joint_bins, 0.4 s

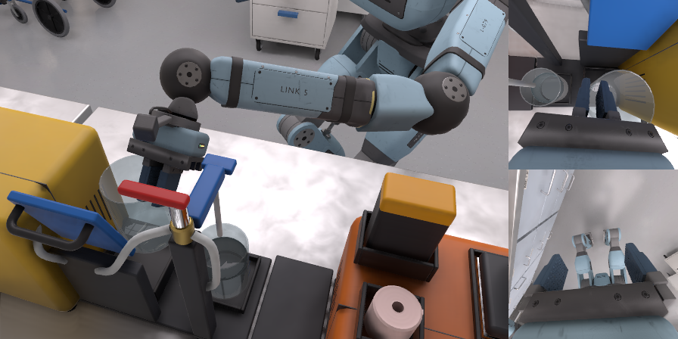R joints 96 22 -83 104 -83 97 -97, 510 -31 1134, 0 0 -100, 0 -100 0, 94. L joints 73 32 -56 62 26 -81 60, 864 432 1077, 55 44 -71, 62 -78 0, 14. Torso joints 296. Camera 913 823 1520, -32 -61 -73, -88 47 0

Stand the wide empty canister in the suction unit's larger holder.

128 128 128 128 128 128 128 255 134 119 129 99 125 141 121 19 128
